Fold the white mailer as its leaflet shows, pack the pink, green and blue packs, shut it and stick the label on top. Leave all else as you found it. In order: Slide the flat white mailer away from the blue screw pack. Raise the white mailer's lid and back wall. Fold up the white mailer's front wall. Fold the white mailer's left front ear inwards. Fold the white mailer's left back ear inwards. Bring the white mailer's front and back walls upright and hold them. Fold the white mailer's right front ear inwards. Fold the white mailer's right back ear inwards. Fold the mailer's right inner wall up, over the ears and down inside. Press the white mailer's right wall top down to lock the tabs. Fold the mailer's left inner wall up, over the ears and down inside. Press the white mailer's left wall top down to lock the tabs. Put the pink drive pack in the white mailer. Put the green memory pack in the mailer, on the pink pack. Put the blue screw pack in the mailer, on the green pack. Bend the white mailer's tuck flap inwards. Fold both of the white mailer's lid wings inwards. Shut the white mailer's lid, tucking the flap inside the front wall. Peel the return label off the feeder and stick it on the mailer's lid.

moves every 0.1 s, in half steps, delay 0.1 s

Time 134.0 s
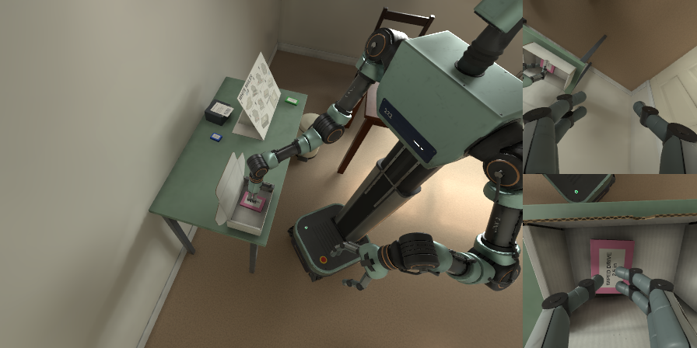C557 R500759388497600495473495404015t500483645i512515647m488515647e571680425 L566691295453588503524517404066t500542646i512459647m488459646e665674294

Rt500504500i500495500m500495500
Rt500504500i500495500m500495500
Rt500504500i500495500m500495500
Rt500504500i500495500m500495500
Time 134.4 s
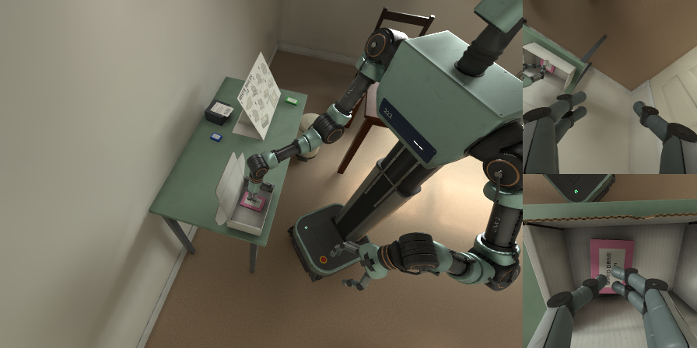C557 R500759388497600495473495404004t500488645i512509647m488509647e571680425 L566691295453588503524517404066t500542646i512459647m488459646e665674294

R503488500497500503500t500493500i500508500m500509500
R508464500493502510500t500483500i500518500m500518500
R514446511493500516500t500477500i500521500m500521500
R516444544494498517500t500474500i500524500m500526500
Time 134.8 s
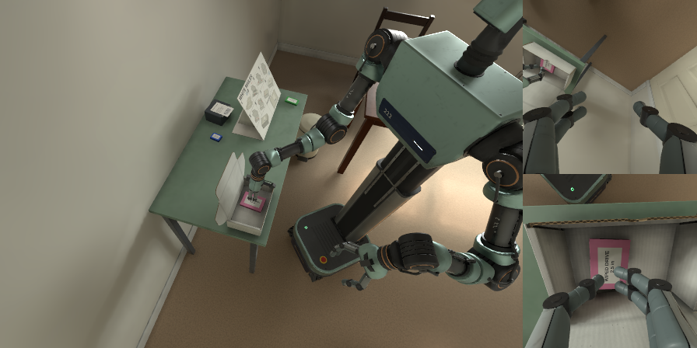C557 R501754388492599492473490404021t500480645i512518647m488518647e575681426 L566691295453588503524517404066t500542646i512459647m488459646e665674294

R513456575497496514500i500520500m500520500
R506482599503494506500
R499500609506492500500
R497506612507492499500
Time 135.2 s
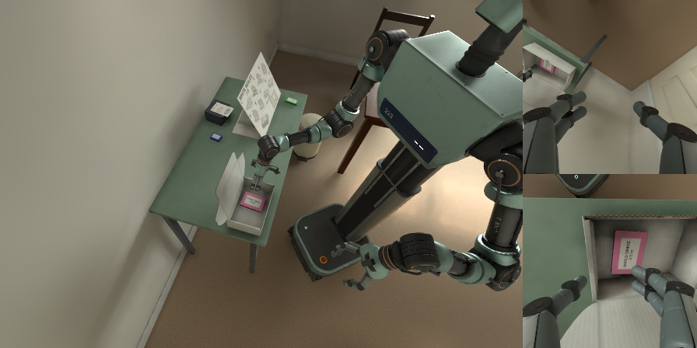C557 R503747404485598492477488403064t500458645i512539647m488540647e585686438 L566691295453588503524517404066t500542646i512459647m488459646e665674293

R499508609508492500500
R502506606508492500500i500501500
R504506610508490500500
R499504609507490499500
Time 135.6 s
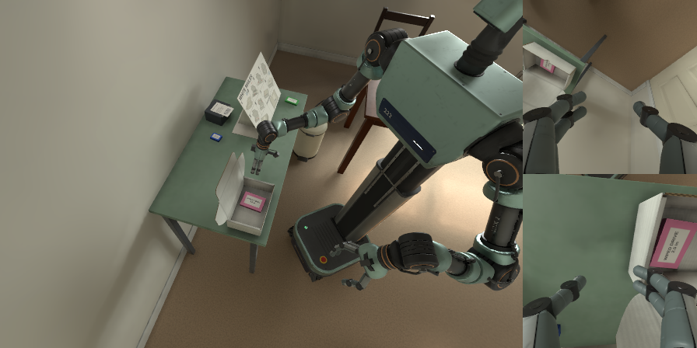C557 R502749428486599497484494402066t500458645i512541647m488541647e585685457 L566691295453588503524517404066t500542646i512459647m488459646e665674294

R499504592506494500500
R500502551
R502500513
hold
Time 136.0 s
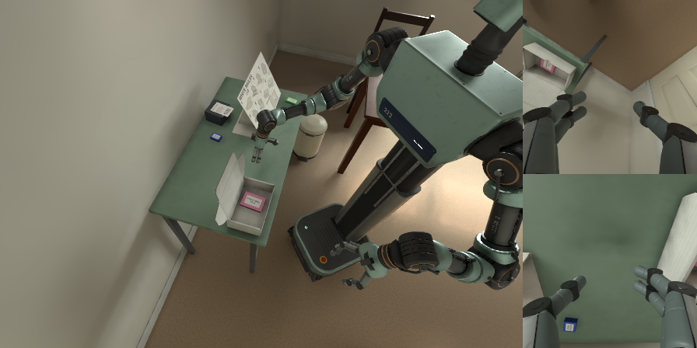C557 R502750443486599499487497401067t500458645i512541647m488541647e584680472 L566691296453588503524516404066t500542646i512459647m488459646e665674294

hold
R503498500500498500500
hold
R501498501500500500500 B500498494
